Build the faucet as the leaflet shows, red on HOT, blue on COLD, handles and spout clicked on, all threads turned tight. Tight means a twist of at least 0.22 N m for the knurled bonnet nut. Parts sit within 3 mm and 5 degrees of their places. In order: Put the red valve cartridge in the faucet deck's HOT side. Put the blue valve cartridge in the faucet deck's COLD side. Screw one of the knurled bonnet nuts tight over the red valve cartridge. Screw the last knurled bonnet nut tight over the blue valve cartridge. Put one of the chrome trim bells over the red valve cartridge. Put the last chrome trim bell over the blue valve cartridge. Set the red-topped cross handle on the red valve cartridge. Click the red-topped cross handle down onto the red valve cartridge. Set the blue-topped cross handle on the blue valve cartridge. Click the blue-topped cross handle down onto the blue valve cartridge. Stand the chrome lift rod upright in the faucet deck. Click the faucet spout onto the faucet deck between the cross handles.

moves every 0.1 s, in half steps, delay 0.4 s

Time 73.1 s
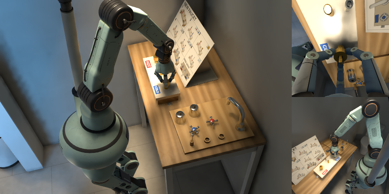C548 R505805545500600500573500431028t500478646i519511646m481511646e463675510

R500500500501608498500i473487484m525484484
R500500500498590499500
R502500501498562499500
R502500501500528500500
hold
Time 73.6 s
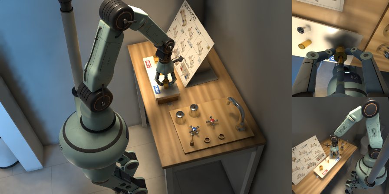C548 R505805545499600500472500404028t500478646i519511646m481512646e463675510

hold
R500498500500498500500t500515493i480488489m521489489
R500498500500494500500t500505498i493495497m508496497
R500500500500492500500t500499500i501500500m499501500
R500500500500486500500t500497500i503501500m498502500
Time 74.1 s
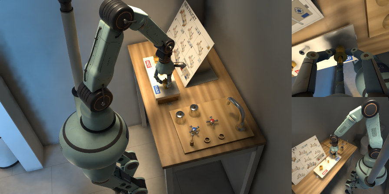C548 R505805545499600500439499421028t500478646i518513646m480510646e464675510

R499500502500464500500t500496500i504502500m497502500
R500500500500438500500
R500500500500410500500
R500500500500394500500t500499500i502500500m499501500
R500500500502386501500t500499500m499501500
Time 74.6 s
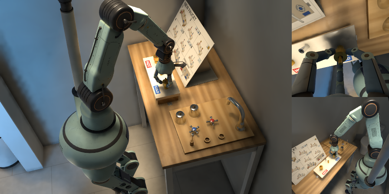C548 R505805545499600500448499415034t500476646i521514647m478512647e463675510

R500500500502384501500
R500500500500384500500m499501500
R500500500500384500500t500499501
R500500500499384502500m500501500
R500500500499384502500
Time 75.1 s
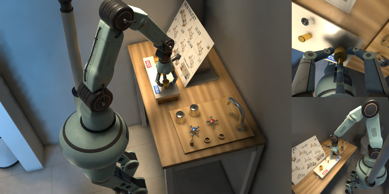C548 R505805545500600500536500407039t500473646i524515647m476513647e463675510

R500500500502384501500
R500500500502384501500
R500500500500386500500
R500500500500384500500
R500500500499384502500
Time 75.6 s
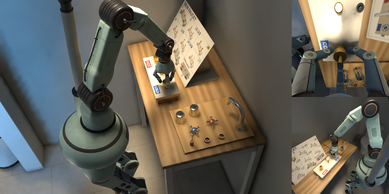C548 R506805545500600499599500489041t500472647i524515647m475514647e463675510

R500500500499384502500
R500500500500384500500
R500500500502384501500
R500500500500384500500
R500500500500384500500
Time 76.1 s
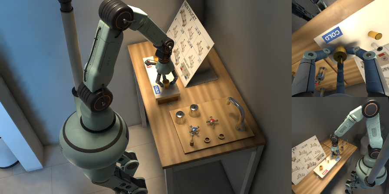C548 R505805545500600499556500583041t500472647i524515647m475514647e463675510

R500500500500382500500
R500500500500386500500
R500500500500384500500
R500500500499384502500
R500500500499384502500
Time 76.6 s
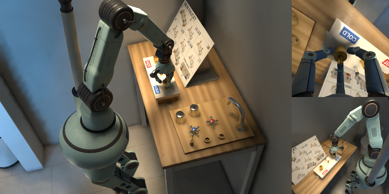C548 R505805545500600500452500588041t500472647i524515647m475514647e463675510

R500500500502386501500
R500500500502402501500
R500500500500424500500
R500500500500458500500
R500500500500484500500
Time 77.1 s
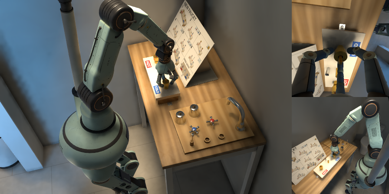C548 R505805545500600500400500498041t500472647i524515647m475514647e463675510

hold
hold
Rt500506500i496497500m505497500
hold
Rt500506500i496497500
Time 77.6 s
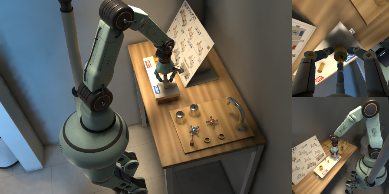C548 R505805545500600500412499453041t500472647i524515647m475514647e463675510

Rt500506500i495497500m505497500
Rt500505498i495497498m505497498
Rt500513494i485491492m515491492
Rt500520489i476485485m524486485
Rt500522488i473484483m526485483
R500498500500506500500
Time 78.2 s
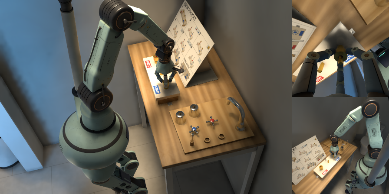C548 R505804545500600500412500453031t500477648i521512647m480512647e463675510

R500498500500532500500t500521489
R500498500500562500500
R500498500500588500500
R500498500500606500500
R498498499500616500500
R498498499498618499500
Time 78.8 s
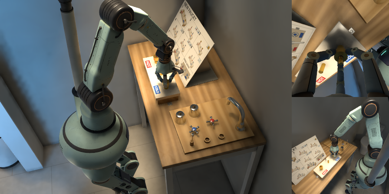C548 R506805546499600500405499468028t500479646i520512646m481511646e464675510

R498498499498618499500
R500498500500616500500
R500498500500618500500
R499498502500618500500
R499498502501616498500
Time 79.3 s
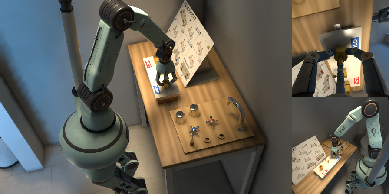C548 R506805545500600500423500564028t500478646i520512646m481511646e463675510

R499498502499618497500
R499498502500618500500
R499498502500618500500
R499498502500618500500
R499498502500616500500
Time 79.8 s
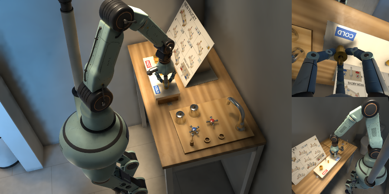C548 R506805545500600500522500597028t500478646i520512646m481511646e463675510

R501498503500616500500
R501498503500616500500
R501498503498618499500
R501498503498616499500
R501498503501616498500
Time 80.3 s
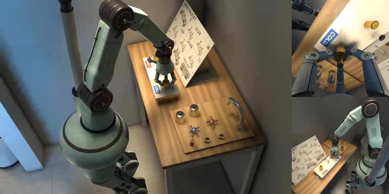C548 R505805545500600500597500524028t500478646i519512646m481511646e463675510

R502498501501618498500
R502498501500618500500i475483484m525486485
R502498501500618500500
R502498501498616499500
R502498501498614499500
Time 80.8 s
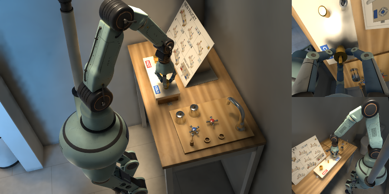C548 R505805545500600500565500424028t500478646i519512646m481511646e463675510

R502498501500598500500
R502498501500576500500
R500498500500546500500
hold
hold
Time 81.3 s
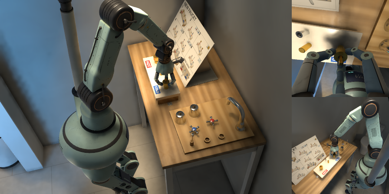C548 R505805545500600499473499404028t500478646i520512646m481511646e464675511

hold
hold
hold
R500496500
hold
hold
